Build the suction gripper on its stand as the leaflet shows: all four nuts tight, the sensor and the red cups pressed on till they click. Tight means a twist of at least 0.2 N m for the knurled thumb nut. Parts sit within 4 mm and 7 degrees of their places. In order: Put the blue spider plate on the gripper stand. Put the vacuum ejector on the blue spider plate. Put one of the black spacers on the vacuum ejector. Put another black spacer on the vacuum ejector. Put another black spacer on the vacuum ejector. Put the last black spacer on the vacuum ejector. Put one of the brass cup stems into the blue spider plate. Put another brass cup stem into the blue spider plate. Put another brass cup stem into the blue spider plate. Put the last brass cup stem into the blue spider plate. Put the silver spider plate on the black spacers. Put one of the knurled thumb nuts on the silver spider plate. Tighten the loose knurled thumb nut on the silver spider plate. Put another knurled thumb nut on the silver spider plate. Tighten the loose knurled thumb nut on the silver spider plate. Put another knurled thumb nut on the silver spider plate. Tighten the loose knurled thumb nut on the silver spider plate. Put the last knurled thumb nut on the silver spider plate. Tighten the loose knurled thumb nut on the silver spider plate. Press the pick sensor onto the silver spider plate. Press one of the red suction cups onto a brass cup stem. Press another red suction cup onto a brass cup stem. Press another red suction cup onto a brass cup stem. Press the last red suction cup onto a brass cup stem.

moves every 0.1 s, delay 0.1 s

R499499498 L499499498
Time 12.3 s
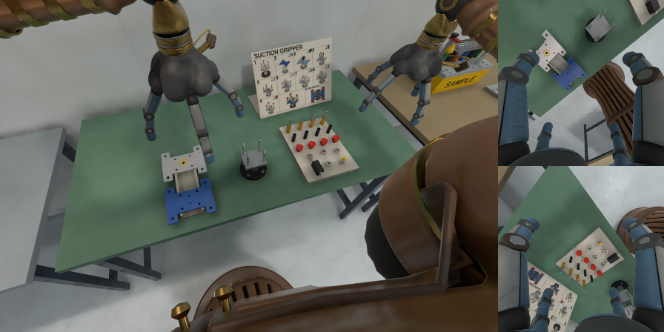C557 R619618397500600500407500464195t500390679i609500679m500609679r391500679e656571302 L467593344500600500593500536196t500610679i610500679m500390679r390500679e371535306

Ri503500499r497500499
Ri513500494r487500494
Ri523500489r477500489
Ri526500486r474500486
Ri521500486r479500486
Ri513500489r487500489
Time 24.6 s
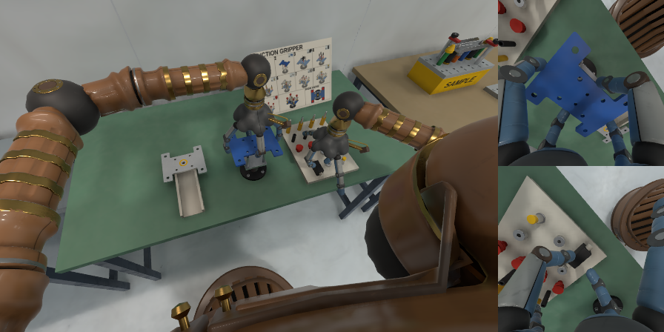C557 R570673369500600500405500470038t500471679i646500658m500529679r354500658e649601302 L503650374500600500530500405079t500551678i596501679m500453678r406501679e409571329

hold
hold
hold
L500498499t500492498i477498502m500517494
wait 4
L499499498
L499500498
L499502499
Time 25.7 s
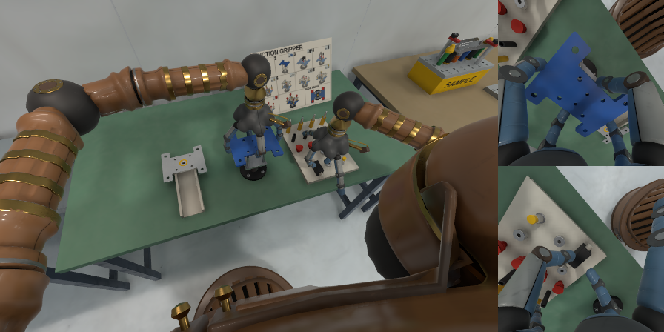C557 R570673369500600500405500470038t500471679i646500658m500529679r354500658e649601302 L503650374500600500530500405079t500552678i596501679m500453678r406501679e409571329

L499502499
L500502498e502507500
L500502498
L499502499
L499501499r523498502
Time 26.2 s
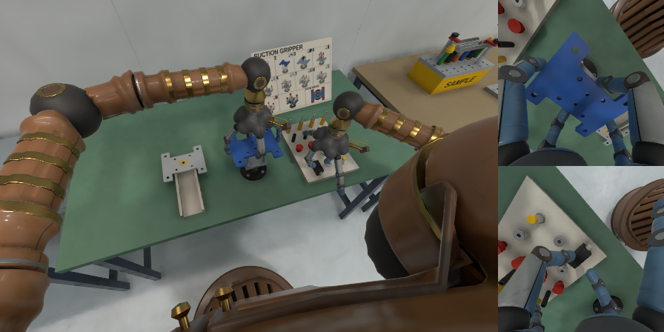C557 R570673369500600500405500470038t500471679i646500658m500529679r354500658e649601302 L503652374500600500530500405079t500552678i596501679m500453678r406501679e409573329

L499502498
hold
L500499499
L500498499
hold
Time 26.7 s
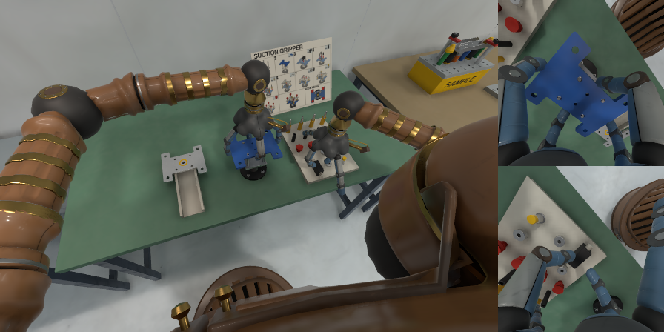C557 R570673369500600500405500470038t500471679i646500658m500529679r354500658e649601302 L503653375500600500530500405079t500552678i596501679m500453678r406501679e409574329

hold
L499508498
L499520498
L500527499
L499528499
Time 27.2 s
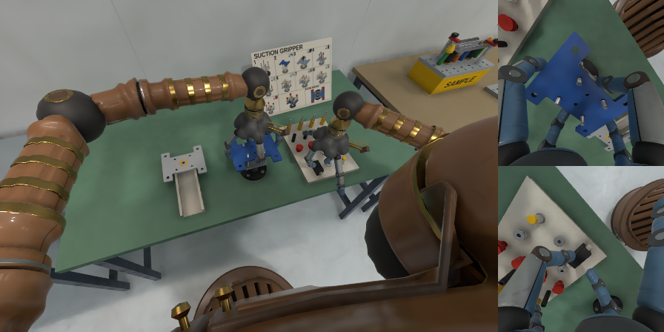C557 R570673369500600500405500470038t500471679i646500658m500529679r354500658e649601302 L503660374500600500530500405079t500552678i596501679m500453678r406501679e409576329

L499525499
L499519498
L500509498
hold
hold
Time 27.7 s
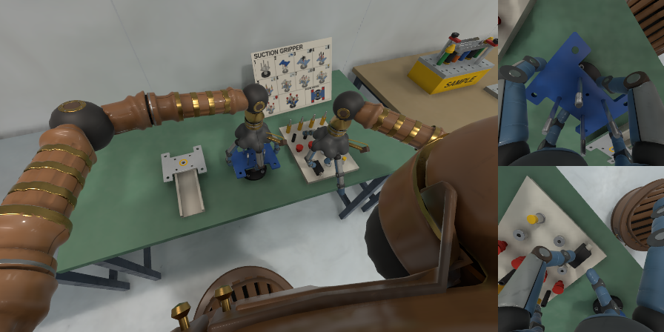C557 R570673369500600500405500470038t500471679i646500658m500529679r354500658e649601302 L503670375500600500530500405079t500552678i596501679m500453678r406501679e410582328

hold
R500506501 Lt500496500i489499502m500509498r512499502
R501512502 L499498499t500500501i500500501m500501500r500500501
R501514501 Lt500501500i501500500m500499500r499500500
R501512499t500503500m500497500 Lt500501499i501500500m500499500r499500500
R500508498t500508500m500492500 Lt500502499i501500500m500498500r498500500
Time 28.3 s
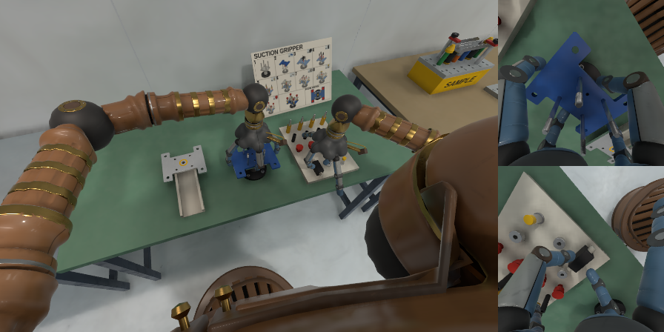C557 R570677370500600500405500470038t500471679i646500658m500529679r354500658e649603302 L503670375500600500530500405082t500553679i598502679m500452679r405502679e410582328

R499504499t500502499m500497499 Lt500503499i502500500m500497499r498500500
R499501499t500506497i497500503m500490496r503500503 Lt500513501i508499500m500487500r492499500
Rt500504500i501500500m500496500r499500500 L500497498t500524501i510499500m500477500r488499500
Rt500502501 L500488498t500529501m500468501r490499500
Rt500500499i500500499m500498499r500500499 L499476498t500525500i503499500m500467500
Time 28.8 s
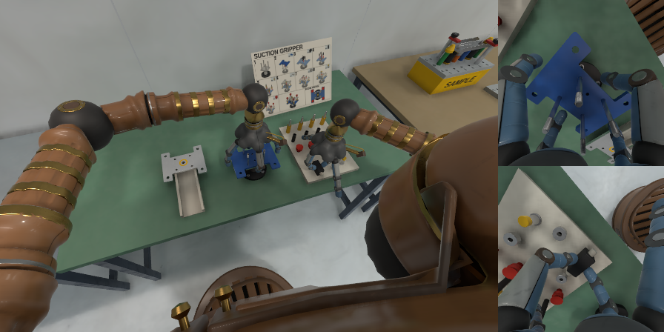C557 R570680370500600500405500470023t500478678i645500658m500521678r355500658e648605301 L503670375500600500530500405109t500568679i606501679m500439679r395501679e410582328

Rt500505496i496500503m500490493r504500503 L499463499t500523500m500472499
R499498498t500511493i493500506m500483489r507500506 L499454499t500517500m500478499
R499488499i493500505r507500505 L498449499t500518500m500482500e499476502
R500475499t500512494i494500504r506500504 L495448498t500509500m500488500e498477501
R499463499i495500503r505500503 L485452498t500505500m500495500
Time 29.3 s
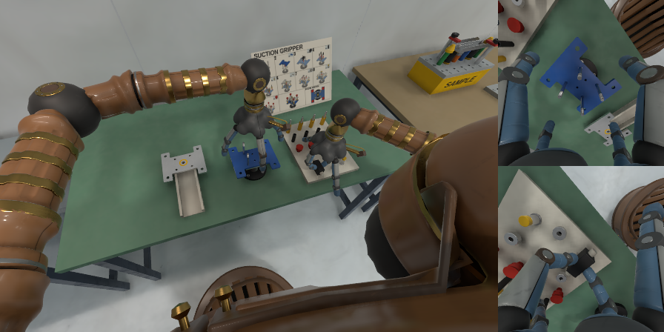C557 R570678370500600500405500470021t500479677i635500666m500519676r364500666e649604302 L503649374500600501530501405191t500605679i610500679m500395679r390500679e408571329

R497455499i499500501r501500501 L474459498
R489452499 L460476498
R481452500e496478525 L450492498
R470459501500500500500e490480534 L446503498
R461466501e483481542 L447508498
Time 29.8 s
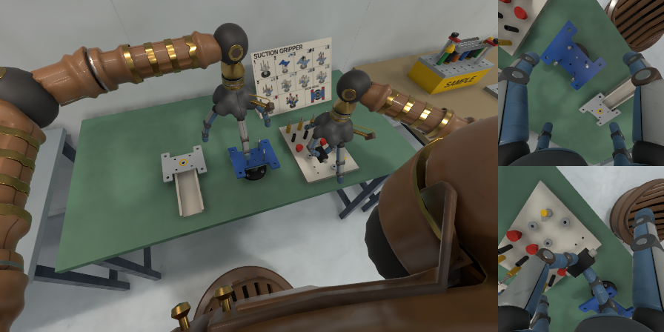C557 R566655370500600500405500470020t500479677i629500671m500519676r371500671e649593309 L486632374501600501530501405196t500610679i610500679m500390679r390500679e393562324

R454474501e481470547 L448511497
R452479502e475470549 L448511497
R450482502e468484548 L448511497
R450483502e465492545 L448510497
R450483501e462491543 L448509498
